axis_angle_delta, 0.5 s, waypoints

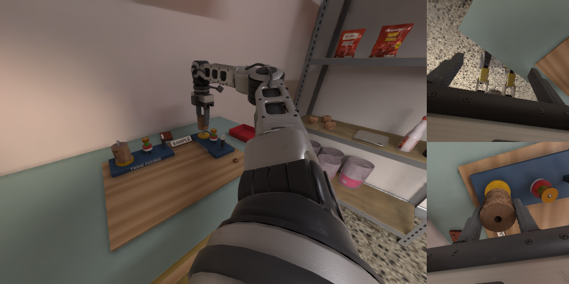R 387 -619 109, 0 0 -100, -87 48 0, 51. L 429 91 287, 0 0 -100, 0 -100 0, 110. Base. Head -65 30. Camera 79 -82 346, 37 -78 -50, -90 -43 0

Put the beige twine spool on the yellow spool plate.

right position: 0.0 0.0 -3.3; rotation: 0.23 -0.96 -0.17 0.1; gripper: 3.9
base: 0.0 0.0 0.0
